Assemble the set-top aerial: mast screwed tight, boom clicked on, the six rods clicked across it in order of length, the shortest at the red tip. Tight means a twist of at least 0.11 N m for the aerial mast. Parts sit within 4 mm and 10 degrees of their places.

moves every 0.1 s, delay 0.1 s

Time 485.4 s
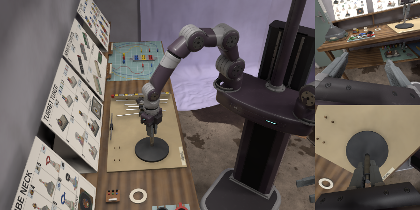C537 R492739517500600500570500571018e533630539 L637740438403522488496536593094e697658442

R500499502502552500500
R500499502502552500500
R500499502502553500500
R500499502502552500500
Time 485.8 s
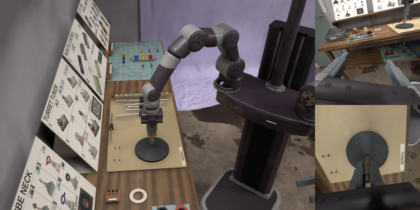C537 R492739517500600500600500498017e533630539 L637740438403522488496536593094e697658442

R500499502501552500500
R500499502501553500500
R500499502501553500500
R500499502501553500500
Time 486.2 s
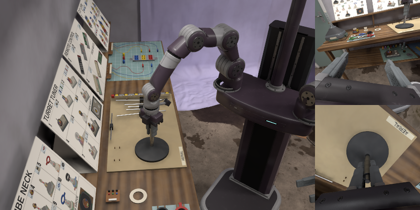C537 R492740517500600500567500426017e533630539 L637740438403522488496536593094e697658442

R500499502501552500500
R500499502502552500500
R500499502502552501500
R500499502502553501500
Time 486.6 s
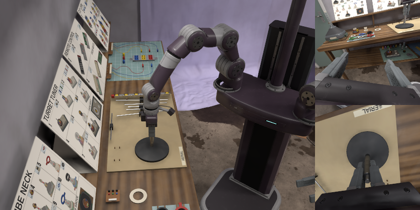C537 R492740517500600500492500400017e533630538 L637740438403522488496536593094e697658442

R500499502502553500500
R500499502502552501500
R500499502502552501500
R500499502502552500500
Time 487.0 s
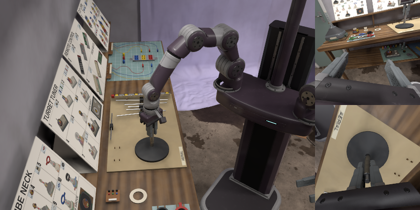C537 R492740517500600500422500437018e533630539 L637740438403522488496536593094e697658442

R500499502502553500500
R500499502502553500500
R500499502502552500500
R500499502501552500500
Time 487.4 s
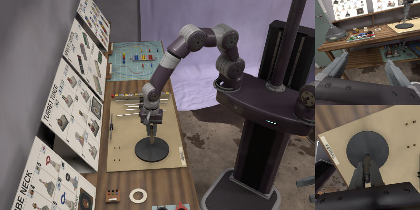C537 R492740517500600500401500514017e533630538 L637740438403522488496536593094e696658442

R500499502501549500510
R500499502501528500500
R500499502501503500500
R500500501500476500500
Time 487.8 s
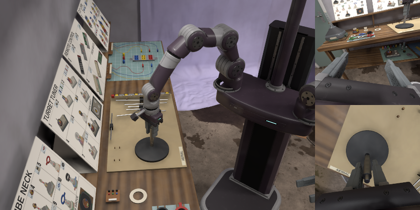C537 R492740518500600501429500571027e533630538 L637740438403522488496536593094e696658442

R500500500500456500500
R501499501500449499500
R501499501499448499500
R500499501499447499500
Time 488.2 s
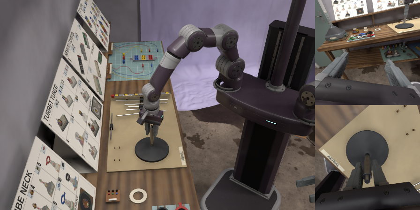C537 R492740517500600501403500523027e533630538 L637740438403522488496536593094e696658442

R500499502499447499500
R500500501499448499500
R500500501500448499500
R501499501500448499500
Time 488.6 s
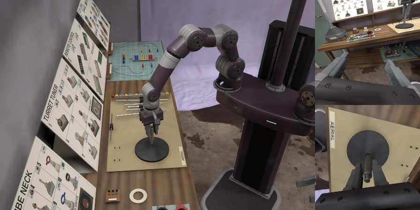C537 R492740517500600501416501445027e532630538 L637740438403522488496536593094e696658442

R501499501499447499500
R500499501499448499500
R500500501499448499500
R500500501499448499500
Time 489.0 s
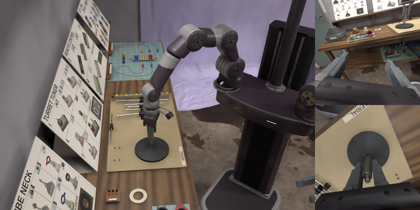C537 R492739517500600501482501402027e532630538 L637740438403522488496536593094e696658442

R500499501499448500500
R500499501500447500500
R501499501500447499500
R500500501499448499500
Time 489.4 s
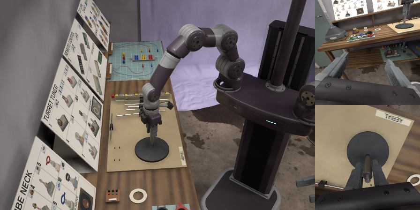C537 R492740517500600501560501420027e532629538 L637740438403522488496536593094e696658442

R500500502499448499500
R500499502500448500500
R500499501500448500500
R501499501499447499500
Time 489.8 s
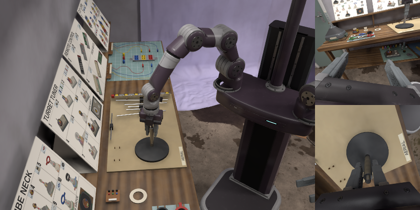C537 R492740518500600501599500488027e532629538 L637740438403522488496536593094e696658442

R501499501499447499500
R500499501499448500500
R500500501500448500500
R500500501500447499500
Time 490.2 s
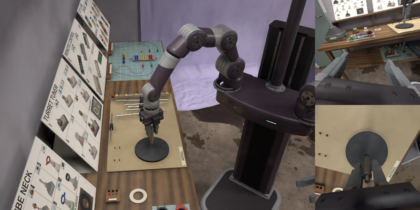C537 R492740518500600501577499563027e532629538 L637740438403522488496536593094e696658442

R500499501499447499500
R500499501499448499500
R500499501499452500500
R500499501499470500500
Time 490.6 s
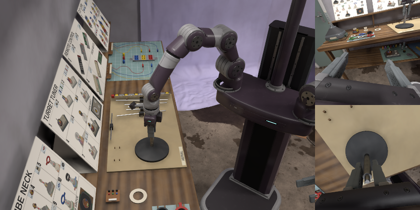C537 R492740518501600501507499600027e532629538 L637740438403522488496536593094e696658442

R500499501500490500500
hold
hold
R501500501500502500473
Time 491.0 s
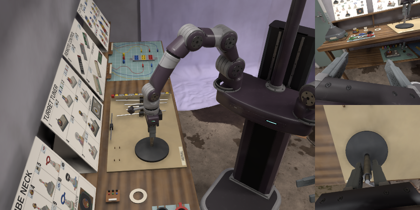C537 R492740517500600501480499598027e532629538 L637740438403522488496536593094e696658442

R501500501500507500500
R500499501500525500500
R500499502500544501500
R500499502501552501500
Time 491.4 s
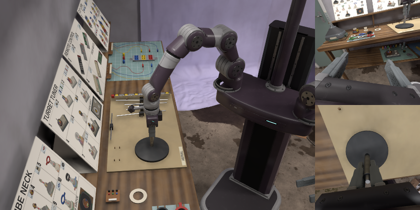C537 R492740517500600501498499600018e532629538 L637740438403522488496536593094e696658442

R500499502501552501500
R500499502501552501500
R500499502502552501500
R500499502502553501500
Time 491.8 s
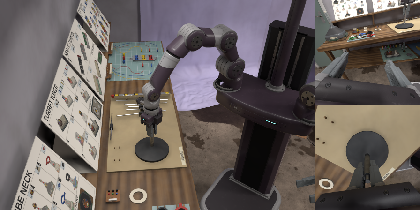C537 R492740517500600500571500571017e532629538 L637740438403522488496536593094e697658442

R500499502502553501500
R500499502502552500500
R500499502501552500500
R500499502501552501500
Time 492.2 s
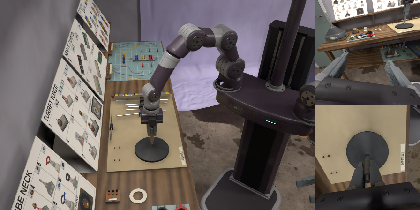C537 R492740517500600500600500497017e532629538 L637740438403522488496536593094e697658442

R500499502502553501500
R500499502501553500500
R500499502501552501500
R500499502502552501500
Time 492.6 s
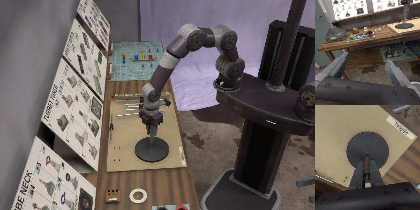C537 R492740517500600501567500425017e532629538 L637740438403522488496536593094e697658442

R500499502501552501500
R500499502502553501500
R500499502502553501500
R500499502502552501500
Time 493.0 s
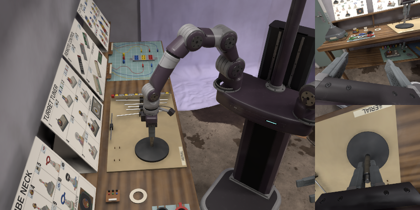C537 R492740517501600500492500400017e532629538 L637740438403522488496536593094e697658442

R500499502502552501500
R500499503503552501500
R500499503503552501500
R500499502502553501500
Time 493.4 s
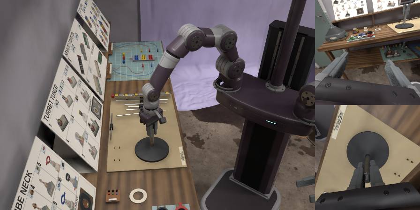C537 R492740517500600500422500437018e532629538 L637740438403522488496536593094e697658442

R500499502502552500500
R500499502502552500500
R500499502502552500500
R500499502501552500500
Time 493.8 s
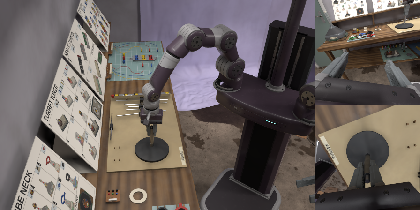C537 R492740517500600500401500514017e532629538 L637740438403522488496536593094e697658442

R500499502501549500510
R500499502501529500500
R500499502501503500500
R501500501501476500500
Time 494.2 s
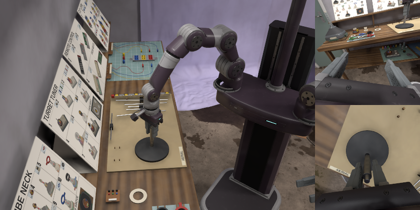C537 R492740518500600500430500571027e531629538 L637740438403522488496536593094e697658442

R501500501500456499500
R500499501499449499500
R500499501499448499500
R500499501500447499500
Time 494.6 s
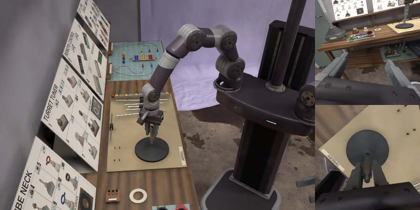C537 R492740518500600501403500523027e531629538 L637740438403522488496536593094e696658442

R500500501500447499500
R500500501499448499500
R500499501499448499500
R500499501499448499500
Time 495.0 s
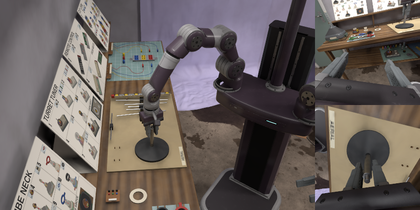C537 R492740518500600502417501445027e531629537 L637740438403522488496536593094e696658442

R500499501500447499500
R500500501500447499500
R501500501499448499500
R501499501499448499500e503502502 Le500500499
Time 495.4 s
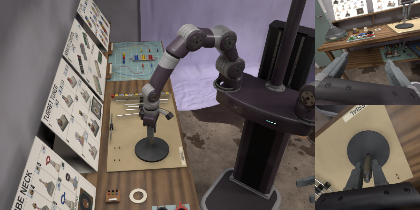C537 R492740517500600502483502402027e531629537 L637740438403522488496536593094e696658442

R500499502500448499500
R500499501500447499500
R500499501500447499500
R500499501499448499500
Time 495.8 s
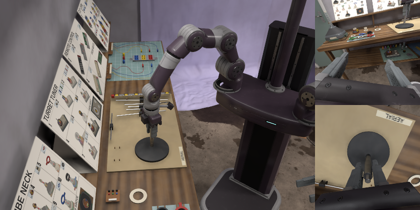C537 R492740518500600502560501420027e532630538 L637740438403522488496536593094e697658442

R500499501499448499500
R500499501500448499500
R500500501500447499500
R500500501499447499500
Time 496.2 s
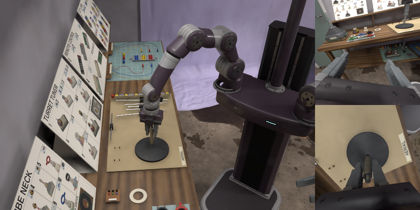C537 R492740518500600502599500488027e532629538 L637740438403522488496536593094e697658441

R501500501499448499500
R501499501500448500500
R501499501500448500500
R500499501499448499500
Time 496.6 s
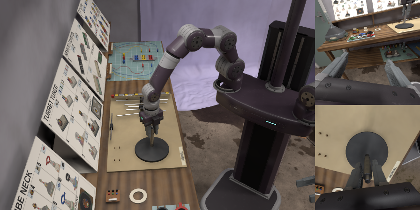C537 R492740517500600501577499564027e532629537 L637740438403522488496536593094e697658441

R500500501499447499500
R500500501499447499500
R500499501500451499500
R500499501500471500500
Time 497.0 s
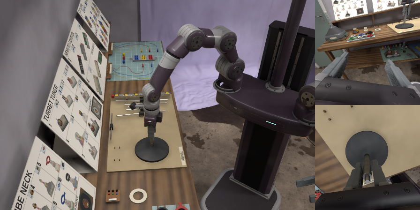C537 R492740517500600501506499600027e531629538 L637740438403522488496536593094e697658441

R500499501499490500500
hold
hold
R500500501500503500473
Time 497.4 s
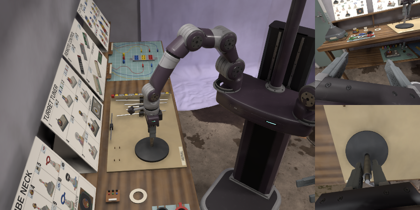C537 R492740517500600501479499598027e531629538 L637740438403522488496536593094e697658441

R500500501500508500500
R500499501500525500500
R500499502501543501500
R500499502501551501500
